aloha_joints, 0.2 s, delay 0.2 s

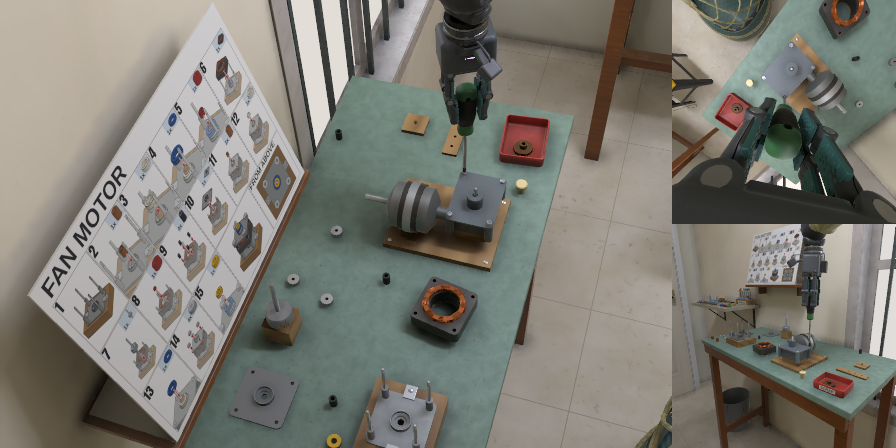R joints 101 47 80 112 -82 -86 127, 683 -163 249, -3 2 -100, 89 45 -2, 31. Torso joints 718. Camera 446 786 1278, 27 -53 -80, -93 -34 -9
[1.762, 0.824, 1.399, 1.950, -1.429, -1.494, 2.212, 0.28, 0.718]

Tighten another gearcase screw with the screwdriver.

[1.784, 0.826, 1.382, 1.956, -1.426, -1.480, 2.792, 0.18, 0.717]
